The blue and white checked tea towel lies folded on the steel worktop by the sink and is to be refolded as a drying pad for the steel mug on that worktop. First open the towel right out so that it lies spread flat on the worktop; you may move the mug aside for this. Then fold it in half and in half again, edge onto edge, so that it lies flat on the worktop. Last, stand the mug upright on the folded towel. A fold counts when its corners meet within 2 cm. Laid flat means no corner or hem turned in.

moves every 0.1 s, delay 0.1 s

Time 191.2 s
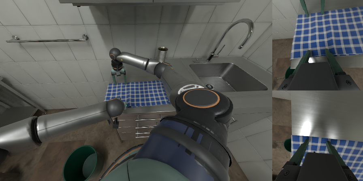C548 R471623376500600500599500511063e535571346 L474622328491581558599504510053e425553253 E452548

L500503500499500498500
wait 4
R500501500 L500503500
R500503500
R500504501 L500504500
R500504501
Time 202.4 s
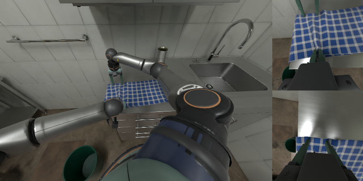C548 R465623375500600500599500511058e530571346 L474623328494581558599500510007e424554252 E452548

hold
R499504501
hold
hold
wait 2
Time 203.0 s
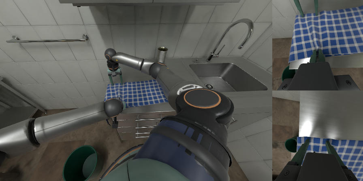C548 R464623375500600500599500511058e529571346 L474623328494581558599500510007e424554253 E452548

hold
hold
hold
R500503501500500502500
R500502500499500505492
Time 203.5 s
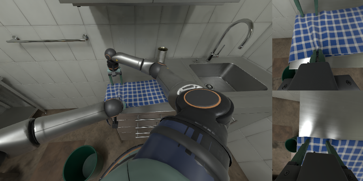C548 R464623375500600500599500511058e529571346 L474623328494581558599500510007e424554253 E452548

R501502500499501506500
R503504501499500504490
R504504501500500501492
R505505501500500500500
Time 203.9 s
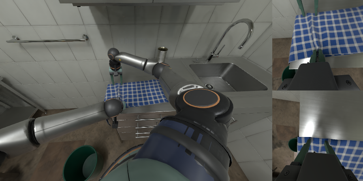C548 R465623375494600499599506511048e533571346 L474623328494581558599500510007e424554252 E452548

R503505501500500499500
R502505501500500497500
R501505501500500496500
R501504501500500496500
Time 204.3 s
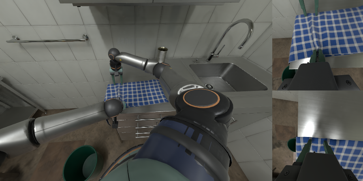C548 R466623375496600500599504511042e533571346 L474623328494581558599500510007e424554253 E452548

R501504500500500497500
hold
hold
R501503501500500499490
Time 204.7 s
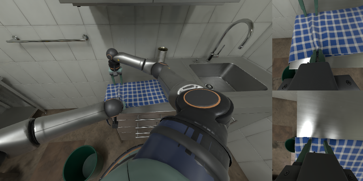C548 R466623375500600500599500511042e531571346 L474623328494581558599500510007e424554252 E452548

R502504501500500499490
R503504501500500499490
R505504501500500500490
R506504501500500500490
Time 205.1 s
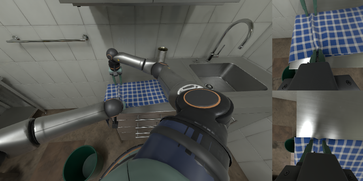C548 R467623376501600501599499511032e531571346 L474623328494581558599500510007e424554252 E452548

R505504501500500499491
R505504501499500499490
R506504501499500499493
R506504501500500499494
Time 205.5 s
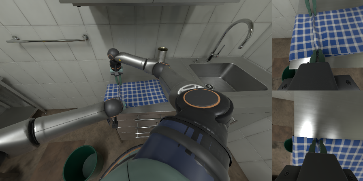C548 R469623376500600500599500511012e533571347 L474623328494581558599500510007e424554253 E452548

R504504501
R503504501
hold
hold
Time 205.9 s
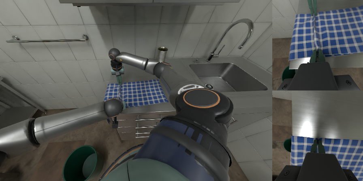C548 R470623376501600501599499511004e534571347 L474623328494581558599500510007e424554252 E452548

R501505500
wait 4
R498492500501500502500 L496492500
R495479500503500504500 L493479499
R492465499504501506500 L491466500
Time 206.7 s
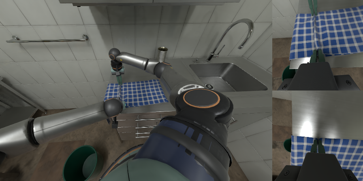C548 R470622375500600501599500511004e535570346 L474622328494581558599500510003e423553252 E452548

R490459498504501506500 L490460499e491476494
R489458499505500507500 L489458499500500501500e490473492
R489459499505500507500 L489459499500500501490e492476492
R489458499505501507500 L488458498e492478491
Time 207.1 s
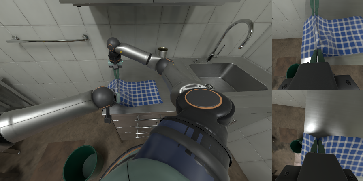C548 R466606375490599508599509510004e537566348 L469605328493581558599501510003e419544249 E452548

R487459498505501507500 L487460498e492479490
R485460498505501507500 L485460499
R484460498504501507500 L484460499
R482462499504501507500 L482462498499500500500
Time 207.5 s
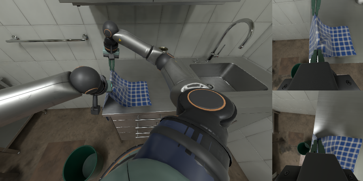C548 R460587374480597516598519510004e535560349 L464586327493581558599501510003e415534245 E452548

R480463499504502507500 L481462498
R480463498504502507500 L480462498500501500500
R480463498504502507500 L480463498e494484488
R479463498504502508500e488479499 L480463498e496483488
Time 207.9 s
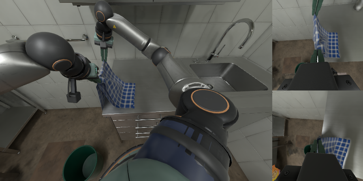C548 R452570373470593522595529509004e528554349 L455569326493582557600501510003e412528239 E452548

R479463498504502508500e489478498 L480463498
R481464499504502507500 L480464498499500500500
R481465499504502507500 L481465498499501500500
R485473499503502506500 L485473498
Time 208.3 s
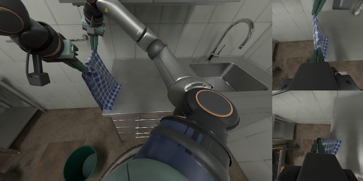C548 R443554373461587528592539508004e522545348 L446553325494582557600501509003e411521235 E452548

R490482499503501504500 L490482499
R495491500 L495491500
hold
hold
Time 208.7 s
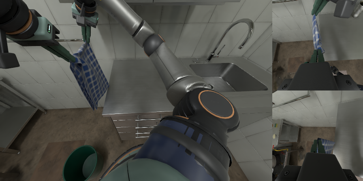C548 R438545372456584532589544508004e518541346 L441544325494582557600501509003e411518233 E452548

hold
hold
hold
hold
